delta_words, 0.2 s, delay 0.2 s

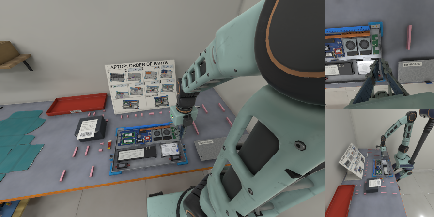R 84 511 345, 0 100 0, 94 -1 34, 9. Base. Camera 1383, 0 69 72, 100 0 0

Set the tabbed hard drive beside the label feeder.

R left 6 down 15 near 36 cw 11 open 1 B500500500
